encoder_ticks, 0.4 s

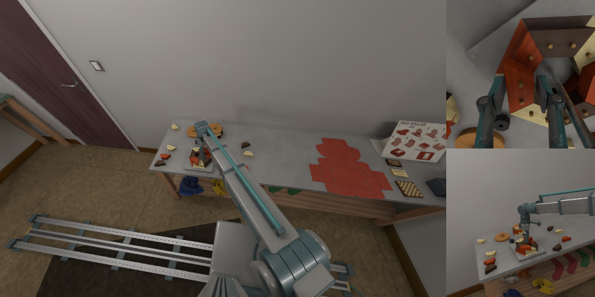R joints -34 80 119 119 0 -80 -26, 620 387 60, 0 0 -100, -87 50 0, 42. Torso joints 552. Base. Camera 28 180 898, 60 8 -80, 14 -99 0
1659,2960,119,119,2048,1137,1756,42,552,0,0,2048

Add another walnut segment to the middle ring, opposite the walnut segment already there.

1668,2990,116,116,2048,1108,1723,51,552,0,0,2048
